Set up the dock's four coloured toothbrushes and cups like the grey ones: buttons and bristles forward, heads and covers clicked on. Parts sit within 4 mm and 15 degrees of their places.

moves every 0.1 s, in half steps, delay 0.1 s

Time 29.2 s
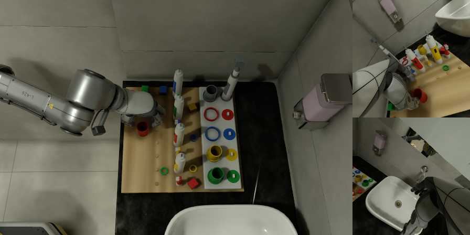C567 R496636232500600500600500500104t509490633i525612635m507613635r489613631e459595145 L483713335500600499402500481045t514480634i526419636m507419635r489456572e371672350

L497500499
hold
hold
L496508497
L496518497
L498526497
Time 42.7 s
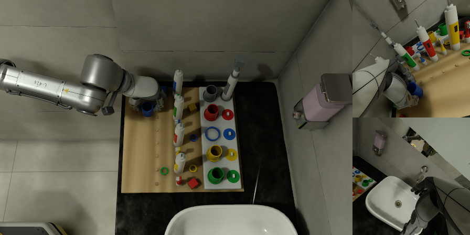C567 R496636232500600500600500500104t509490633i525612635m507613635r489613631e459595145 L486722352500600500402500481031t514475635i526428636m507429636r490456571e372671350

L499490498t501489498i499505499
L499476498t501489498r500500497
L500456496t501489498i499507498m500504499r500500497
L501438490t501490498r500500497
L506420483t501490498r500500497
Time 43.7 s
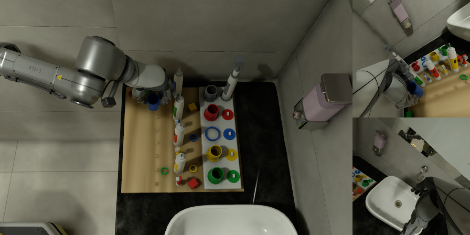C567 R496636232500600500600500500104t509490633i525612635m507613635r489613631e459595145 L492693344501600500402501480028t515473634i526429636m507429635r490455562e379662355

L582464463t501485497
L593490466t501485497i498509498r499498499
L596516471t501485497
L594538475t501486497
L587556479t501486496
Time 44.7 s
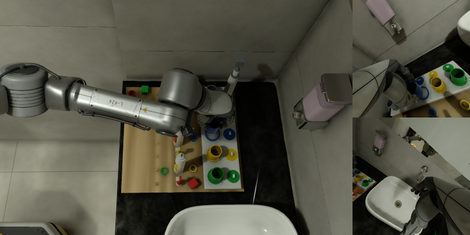C567 R497636232500600500600500500104t509490633i525612635m507613635r489613631e459595145 L533708333499600499402499481028t515473634i526429636m507429635r488453560e419663333

L501538497t501486497
L496518500t501486497
Lt501485497m500505498
Lt501485496
Lt501485496
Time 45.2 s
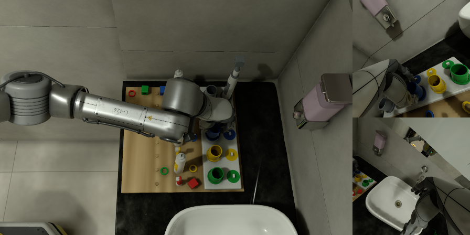C567 R496636232500600500600500500104t509490633i525612635m507613635r489613631e459594145 L535714333500600500402500481028t515473634i526429636m507429635r488453560e421665330

Lt501485496
Lt501486497
L496498497t501486497
L499500498497500499500t501486497
L500504500t501485496
L500508500t501485496
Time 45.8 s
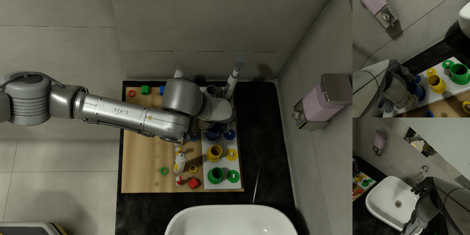C567 R496636232500600500600500500104t509490633i525612635m507613635r489613631e459595145 L535715333500600499402500480028t515473634i526429636m507429635r488453560e420665330

L497512499499500498500t501485496
L496510497t501486497
L496506497t501486497
Lt501486497
Lt501486497
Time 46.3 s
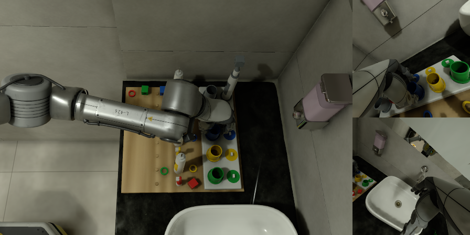C567 R496636232500600500600500500104t509490633i525612635m507613635r489613631e459595145 L535718333501600498402501481028t515473634i526429636m507429635r488453560e420666329

Lt501485496
Lt501485496
Lt500493499i499505499m500503499
Lt500501500i500501500m500501500
Li500499500m500499500
hold
Lt500500499i500499500m500498500
Lt500501500i500499500
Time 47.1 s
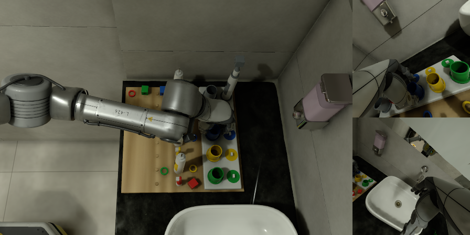C567 R496636232500600500600500500104t509490633i525612635m507613635r489613631e459595145 L535718333501600498402501481031t514475634i526427636m507428635r488453560e420666329

Lt499505500i500495500m500495500
Lt499507500i499490499m500492500r500502505
Lt499505500i499492499r500501505
Lt500501500i500496499r500501506
Lr501501506
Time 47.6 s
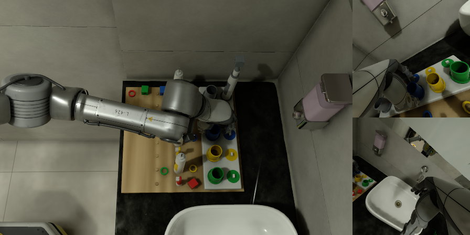C567 R496636232500600500600500500104t509490633i525612635m507613635r489613631e459595145 L535718333501600498402501481045t513481634i525419635m507420635r489454564e420666329

Li500501500
L497486499r500502504
L497466499r500501502
L495446498
L491432500e505474520
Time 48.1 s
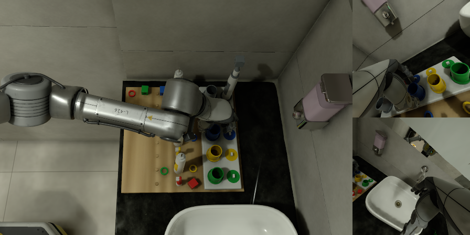C567 R497636232500600500600500500104t509490633i525612635m507613635r489613631e459595145 L535715333501600498402501481045t514480634i526419635m507419635r489456571e420665330

L476430506501500502500
L459432516
L439440525
L423444534501500502500
L414448539
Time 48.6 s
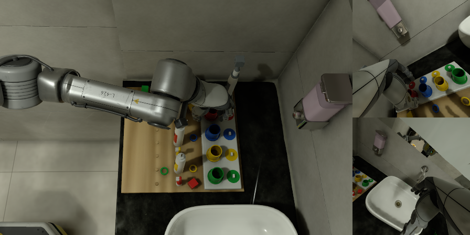C567 R497636232500600500600500500104t509490633i525612635m507613635r489613631e459595145 L528699336501600499402501480045t514480634i525419635m507419635r489456571e414661339

L416452538501500502500
L430460535
L451468532
L473478522
hold
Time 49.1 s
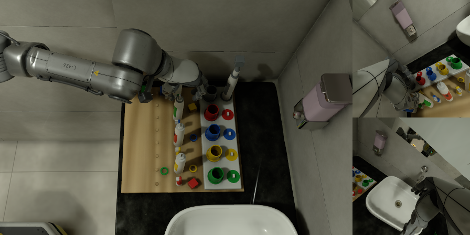C567 R496636232500600500600500500104t509490633i525612635m507613635r489613631e459595145 L510688346501600500402501480045t514480634i525419635m507419635r489456571e398657352

hold
L497496499
hold
hold
hold
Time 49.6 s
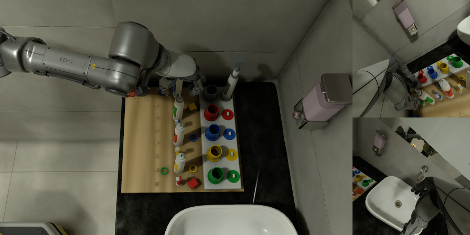C567 R497636232500600500600500500104t509490633i525612635m507613635r489613631e459595145 L508687348500600500402500480045t514480634i525419635m507419635r489456571e397656353

hold
L498514497t500499500i500501500m500502500
L498530497t501496500i500505500m500505500
L496546497
L497554499t500499500i501500500m500501500
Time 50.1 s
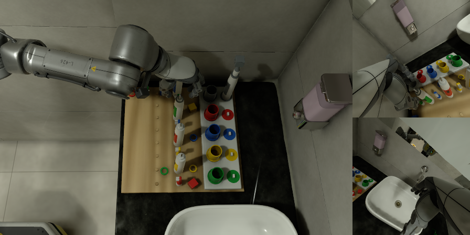C567 R496636232500600500600500500104t509490633i525612635m507613635r489613631e459595145 L508690347500600500402500480042t514479634i525421635m507421635r489456571e397658352

L496554497t500495499i500501499m500502499r500500499
L498544497t500500501i500501500m500501500r500500501
L498528497t499500500i499500500m500501500
L499518498t500496499i500502500m500503499r500500499
L497506499t500499500i500501500m500499500r500500499
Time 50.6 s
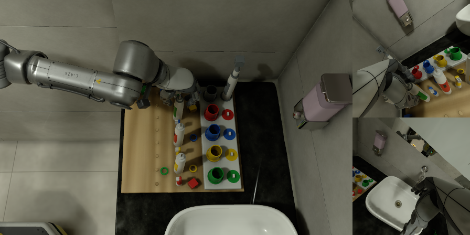C567 R496636232500600500600500500104t509490633i525612635m507613635r489613631e459595145 L508702347500600499402500480036t514476634i526423635m507424635r489456572e395663349

Lr500501500
Lm500498501r500500501
hold
Lt500498500m500501500
Lt501495500i500504500m500505500
Lt501495500m500505500
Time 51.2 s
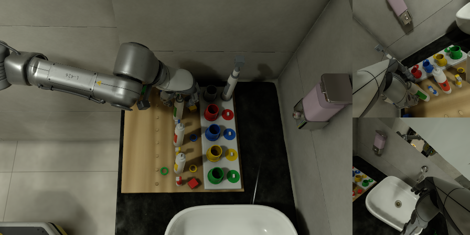C567 R496636232500600500600500500104t509490633i525612635m507613635r489613631e459595145 L508704347500600500402500480033t515474634i526424635m507424635r489456571e395664349

Lt501495500i500504500m500505500
Lt501496500i500504500m500505500
Lt501496500i500504500m500505500
Lt500501500i500504500m500505500
Lt500497499i500501500m500502499
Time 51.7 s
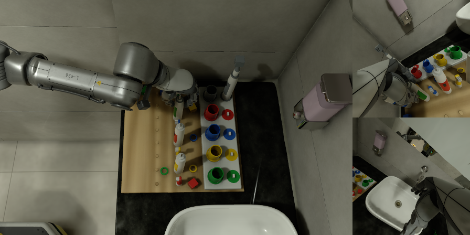C567 R496636232500600500600500500104t509490633i525612635m507613635r489613631e459595145 L508704347500600500402500480022t515469635i526430635m507431636r489456572e395664349

Lt501487497i499504499m500505498r500500498
Lt502478493i499507498m499508496r500500497
Lt502477492i498509497m499510495r500500497
L496490497t502477492i498511496m499512495r500500497
L496482497t502478493r500500497
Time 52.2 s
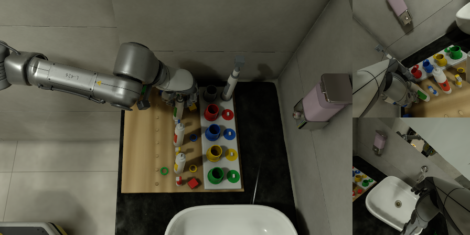C567 R496636232500600500600500500104t509490633i525612635m507613635r489613631e459595145 L508704347500600499402500480018t516466634i525431635m506432635r489456568e395664349

L497476499t501485496i499508498m500508497r500500497
L499472498t501485496r500500497
L505462493t501483495i499508498m500508497r500499497
L515452482t501481494i499509497m500510496r500499497
L538446465t501479493i499511497m500511496r500499497
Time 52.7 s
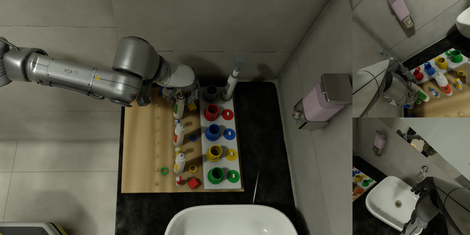C567 R496636232500600500600500500104t509490633i525612635m507613635r489613631e459595145 L509697347500600500402500480019t516467634i525431635m506432635r489456564e396662350

L558448449t502478492
L571452435t501478492r500499498
L575460428t501478492m499511495
L564464423t501478493i498511496r500498499
L552468421t501479493
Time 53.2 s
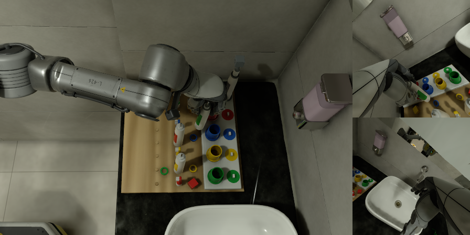C567 R497636231500600500600500500104t509490633i525612635m507613635r489613631e459595145 L526686333500600499402500480018t516466634i526431635m507432636r489454560e413657342

L550482417t501479493
L556498411t501478492
L561512408t501478493
L560520411t501478493e562492426
L551528423t501478493e550494433
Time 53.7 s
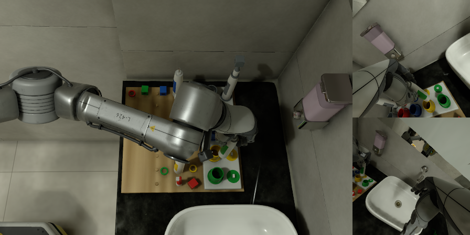C567 R496636232500600500600500500104t509490633i525612635m507613635r489613631e459594145 L541685311499600499402499480018t516466634i526432635m506433635r489453560e430656327

L537536443t501478493
L518540467t501478493
L506536485t501478492
L498522497t501478492
L497508499t501478492
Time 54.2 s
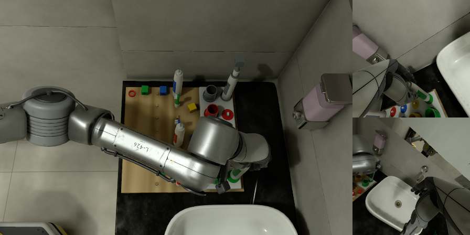C567 R496636232500600500600500500104t509490633i525612635m507613635r489613631e459594145 L548695301500600500402500480018t516466634i526432635m506433635r489453560e437657316

Lt501478493
Lt501478493
Lt501478493
Lt501478492
Lt501478492
Lt501478492
L496496497t501478492
Lt501478492
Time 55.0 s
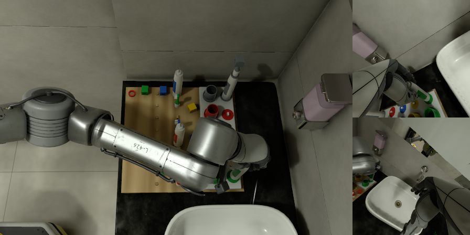C567 R496636232500600500600500500104t509490633i525612635m507613635r489613631e459594145 L548695301500600500402500480018t516466634i526432635m506432635r489453560e437657315

Lt500478492
Lt500478493
Lt500478493
Lt500478492
L496498497500502500500t500478492
L495500498499504498500t500478492
L495506498499506498500t500478492i497511496
L495510498t500478492
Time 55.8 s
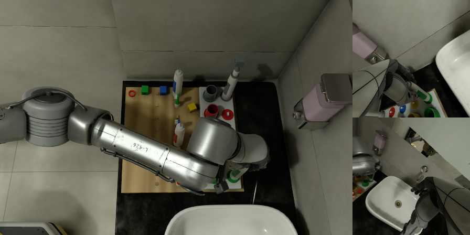C567 R496636232500600500600500500104t509490633i525612635m507613635r489613631e459594145 L548696301500600499402500482018t516466634i526432635m506433635r489453560e436658316

L497512499t500478493
L497514499t500478493
L498510497t500478493
Lt500478492
Lt500478492
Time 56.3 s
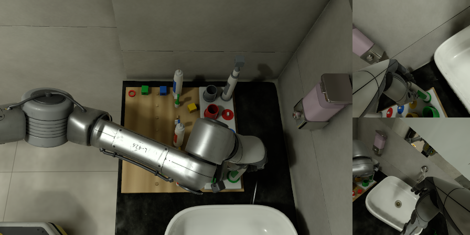C567 R497636232500600500600500500104t509490633i525612635m507613635r489613631e459594145 L548700301501600499401500483018t516466634i525431635m506433635r489453560e435659316

Lt500478492
Lt499478492
Lt500489497i499506499m500505498
L496498497t500500501i500501500m500501500
Lt500501500i500499500m500499500
hold
Lt500500499i500499500m500499500
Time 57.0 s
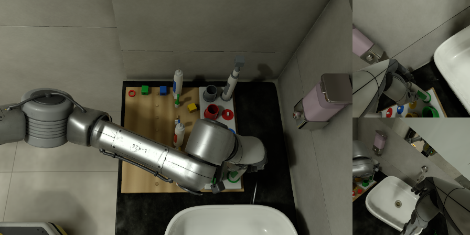C567 R496636232500600500600500500104t509490633i525612635m507613635r489613631e459594145 L548699301501600499401501483022t515468635i525430635m506431636r489453560e435659316

L497498499i500499500m500499500
Lt499505500i500495500m500494500
Lt499508500i500491500m500492500r500502505
Lt499506500i500493500
Li500498500m501498500r500501506
Li500502500r500501506
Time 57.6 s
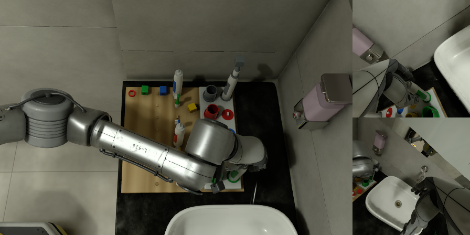C567 R496636232500600500600500500104t509490633i525612635m507613635r489613631e459595145 L548700301501600499401501483036t514475634i525422635m506424636r489455564e435659316

Lr500501505
L496486497t500499500r500501504
L496466497r500501502
L498444497
L496428497
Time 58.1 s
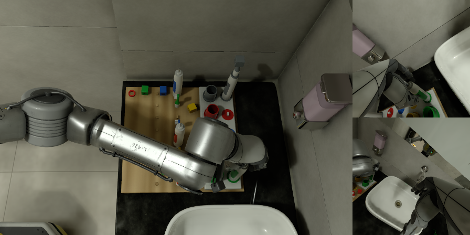C567 R497636232500600500600500500104t509490633i525612635m507613635r489613631e459595145 L548697301501600499401501483035t514475634i525424635m507424635r489456571e436658316

L486424496
L469428499
L443442500501498502500
L415456504e460510548
L398478507501498502500e443522555
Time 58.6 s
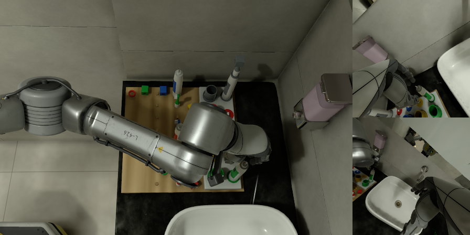C567 R497636231500600500600500500104t509490633i525612635m507613635r489613631e459595145 L542680301501600499401501483035t514474634i525424635m507424635r489457571e434655322

L390502513501498502500
L394526516499498503500
L407540518499498503500
L425542514
L444534511
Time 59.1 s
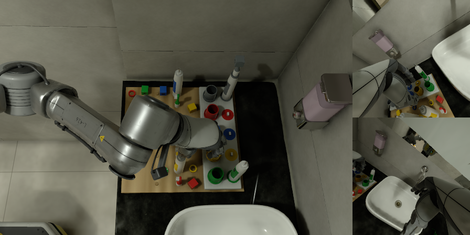C567 R496636232500600500600500500104t509490633i525612635m507613635r489613631e459594145 L517682305501600500402501481034t514474634i525424635m507424635r489457571e416664335

L464522506
L483510503
hold
hold
hold
